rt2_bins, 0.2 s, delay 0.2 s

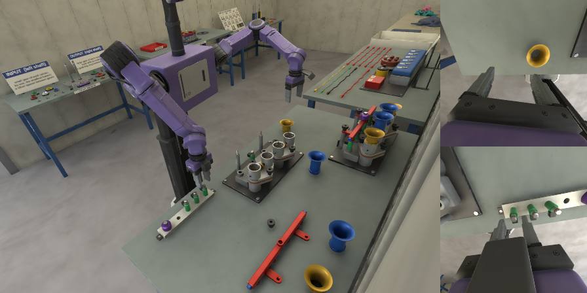R 407 -320 96, 0 0 -100, -8 -100 0, 36. L 467 380 169, 0 0 -100, -27 -96 0, 78. Base. Camera 953 -807 781, -54 60 -59, 79 61 -10

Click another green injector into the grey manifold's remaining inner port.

0 127 128 109 128 128 128 158 128 128 128 128 128 128 43 128 128 128
